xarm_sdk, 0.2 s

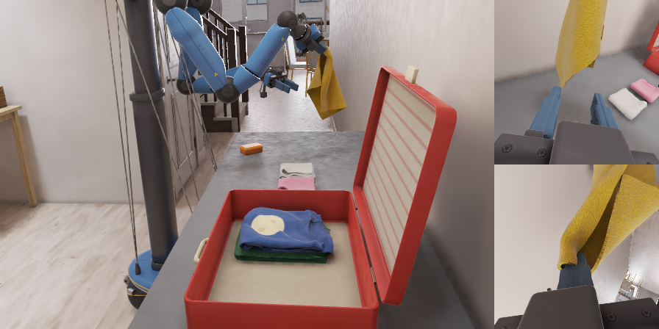R 607 -11 421, 60 59 -53, -76 24 -60, 3. L 477 106 262, 75 -59 -31, -62 -78 -1, 44. Base. Camera 529 -1787 574, -13 94 -32, 99 12 -4
right.set_servo_cartesian([607.0, -11.1, 420.6, -131.4, 36.6, -73.1])
right.set_gripper_position(24)
left.set_servo_cartesian([477.0, 106.3, 262.4, -178.4, -71.8, -40.1])
left.set_gripper_position(397)
base.move(0.0, 0.0, 0.0)

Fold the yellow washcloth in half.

right.set_servo_cartesian([607.1, -9.5, 421.3, -131.4, 36.6, -78.6])
right.set_gripper_position(3)
left.set_servo_cartesian([477.2, 98.5, 254.9, -177.9, -72.8, -36.6])
